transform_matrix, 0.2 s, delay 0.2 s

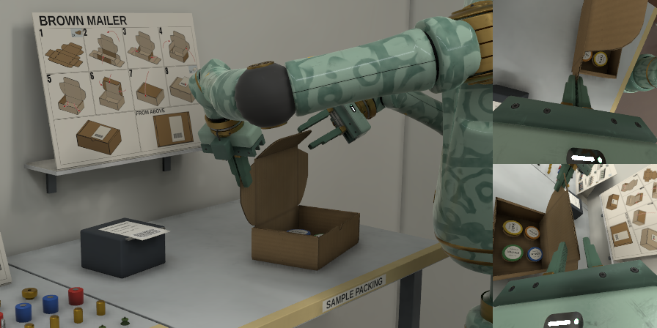R 448 -137 1025, 62 66 -43, 61 -6 79, 31. L 500 77 968, -7 -45 -89, -99 12 2, 2. Base. Camera -103 1425 1280, 40 -90 -19, -91 -41 1
right matrix: -0.492 0.612 0.619 0.448 0.753 -0.058 0.656 -0.137 0.437 0.789 -0.432 1.025; gripper: 0.031
left matrix: -0.094 -0.993 -0.074 0.500 -0.886 0.117 -0.450 0.077 0.455 0.023 -0.890 0.968; gripper: 0.002
base: 0.000 0.000 0.000

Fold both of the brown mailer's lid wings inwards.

right matrix: -0.303 0.862 0.407 0.439 0.733 -0.062 0.677 -0.195 0.609 0.503 -0.613 1.033
left matrix: -0.094 -0.993 -0.075 0.500 -0.888 0.118 -0.445 0.077 0.450 0.025 -0.893 0.968; gripper: 0.003
base: 0.000 0.000 -0.001
